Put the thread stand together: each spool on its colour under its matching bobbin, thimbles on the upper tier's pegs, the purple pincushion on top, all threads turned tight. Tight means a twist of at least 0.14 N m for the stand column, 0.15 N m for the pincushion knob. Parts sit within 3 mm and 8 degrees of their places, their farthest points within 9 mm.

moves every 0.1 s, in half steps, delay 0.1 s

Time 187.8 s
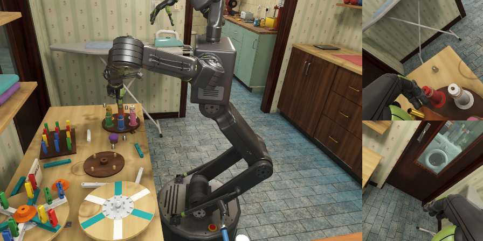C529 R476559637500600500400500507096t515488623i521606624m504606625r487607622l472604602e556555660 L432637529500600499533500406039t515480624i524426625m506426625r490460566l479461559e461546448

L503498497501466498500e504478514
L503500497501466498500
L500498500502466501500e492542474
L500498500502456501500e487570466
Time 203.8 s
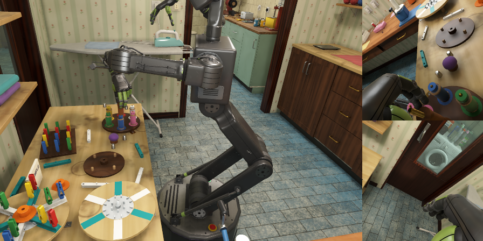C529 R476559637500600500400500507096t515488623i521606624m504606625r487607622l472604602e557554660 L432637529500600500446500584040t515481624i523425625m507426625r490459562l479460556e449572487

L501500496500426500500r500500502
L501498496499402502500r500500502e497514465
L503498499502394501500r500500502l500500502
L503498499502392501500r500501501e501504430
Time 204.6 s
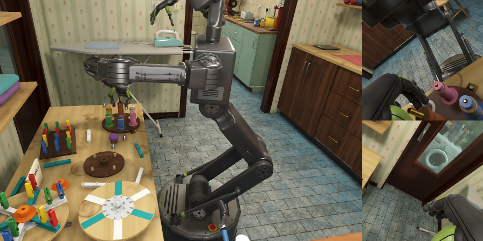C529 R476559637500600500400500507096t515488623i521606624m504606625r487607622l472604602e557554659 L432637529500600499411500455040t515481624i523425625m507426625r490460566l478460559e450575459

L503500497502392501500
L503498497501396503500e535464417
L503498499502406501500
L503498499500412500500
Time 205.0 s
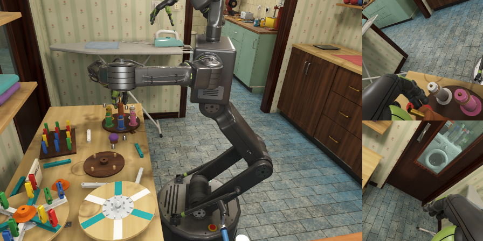C529 R476559637500600500400500507096t515488623i521606624m504606625r487607622l472604602e556555660 L432637528500600499462499408040t515481624i523425625m507426625r490460566l478460560e455571445

L503496499500432500500e517438487
L503496499502458501500
L501498498502474501500
L501500498500478500500
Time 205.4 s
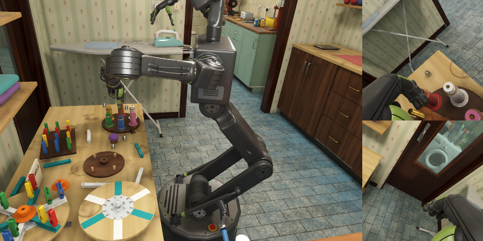C529 R476559637500600500400500507096t515488623i521606624m504606625r487607622l472604602e556554660 L432637529500600500512500401040t515481624i523425625m507426625r490460566l478460560e459560441

L501500496500478500500
L503498499499478502500e505448527
L501498498499478502500e506434542
L501498498500478500500
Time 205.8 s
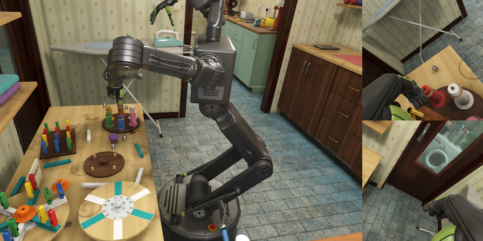C529 R476559637500600501400500507096t515488623i521606624m504606625r487607622l472604602e556555660 L432637529500600500528500404040t515481624i523425625m507426625r490460566l478460560e460551444

L499498497500476500500
L501500496500476500500e511450548
L505500498499470497500
L505500498501458498500
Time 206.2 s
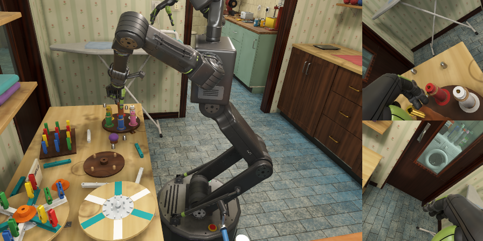C529 R476559637500600500400500507096t515488623i521606624m504606625r487607622l472604602e556554660 L432637529499600500544500410040t515481624i523425625m507426625r490460566l478460560e462538455

L498496495502450501500
L497496497501450503500
L499498502499440502500
L501498503500416500500e475518540
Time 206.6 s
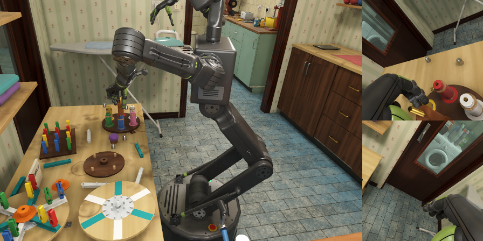C529 R476559637500600501400500507096t515488623i521606624m504606625r487607622l472604602e556555660 L432637528500600500576500435040t515481624i523425625m507426625r490460566l478460560e459551448

L502498501500398500500
L500498500499392502500e471506589
L499500497500392500500
L501498496500392500500
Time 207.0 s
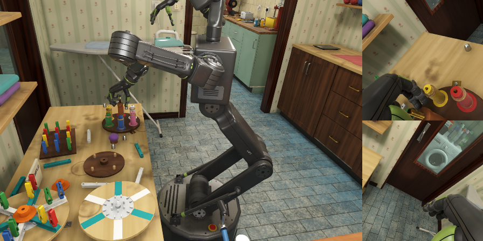C529 R476559637500600500400500507096t515488623i521606624m504606625r487607622l472604602e557555660 L432637529500600501600500505040t515481624i523425625m507426625r490460566l478460560e453553465

L503498497498390499500t500489500i500510500m500511500
L503500499498390499500t500496500i500501500m500502500
L503500499500402500500i500503500m500503500
L503500499500426500500t500496500i500505500m500505500e496520541
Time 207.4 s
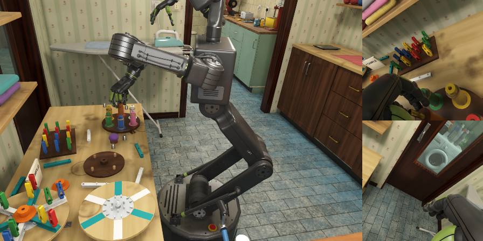C529 R476559637500600501400500507096t515488623i521606624m504606625r487607622l472604602e557554659 L432637529500600500571500571028t515475624i523431625m507432626r490460566l478460560e450559477

L501500496500454500500t500496500i500505500m500505500
L501498496500480500500i500505500m500506500
L501498498500504500500t500497499m500501499
L501498498500524500500t501491498i500504499m499504498r500500498l501500498
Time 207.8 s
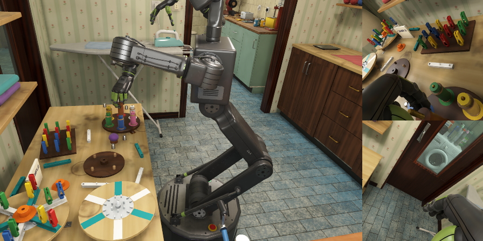C529 R476559637500600501400500507096t515488623i521606624m504606625r487607622l472604602e557554659 L432637529500600500539500592024t515474625i523434625m507435626r490460566l478460560e450562483

L501498498500548500500t501488497i500505499m499505498r500500497
L501498498500578500500i500504498l501500497e505474461
L499498496500598500500t500489497i499505498m500506498r500500497
L501498496500604500500t499488497i499505499m500507498r500500497l501500498e511474432
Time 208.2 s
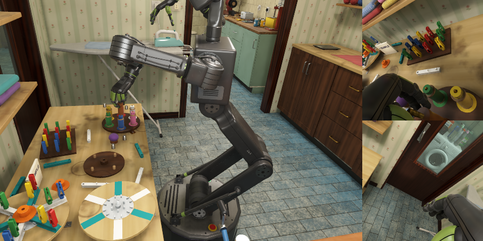C529 R476559637500600500400500507096t515488623i521606624m504606625r487607622l472604602e557554660 L432637529500600500576500565020t516472624i524436625m506436625r490460563l479460557e451557474

L501498496500604500500t499486496i499506499l500500498
L501498496500604500500t499484495m500507497r500500497l500500498e520486412
L501498498500604500500i499507498l500500498
L501498498501606498500t498485496r500500497l500499498e528494412
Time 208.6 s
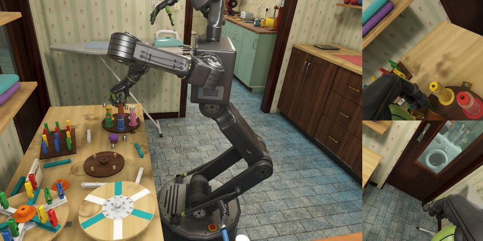C529 R476559637500600500400500507096t515488623i521606624m504606625r487607622l472604602e557554659 L432637529500600500600500501020t517471624i524436625m506436625r491460561l479460555e453554461

L499498496501600498500t498486496i499506498l500499498
L499498496502586501500e525482458
L501500496501576498500t498487496r499499499l500499498
L501500496501564498500e515450518
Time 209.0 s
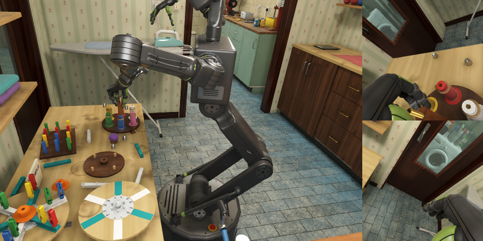C529 R476559637500600500400500507096t515488623i521606624m504606625r487607622l472604602e556555660 L432637529500600499574500433020t516471624i524436625m506436625r491460558l479459552e459552446

L499498496503546499500
L499498497502534501500t497486496i499508498m500508497r500499499e504476518
L498498499500530500500
L500498500500532500500
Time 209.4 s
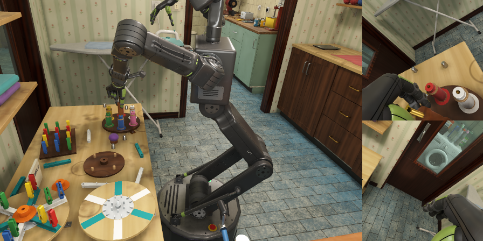C529 R476559637500600500400500507096t515488623i521606624m504606625r487607622l472604602e556554659 L432637529500600500541500409019t518470624i524436625m505437625r490459557l478459551e461545449

L501498498502534501500t494485496m501507498r500498499e489578452
L501498498502536501500e491588454
L500498500500552500500t493487496i499507498e488604468
L502498501500572500500t495488496i499506498m501505498e486614487
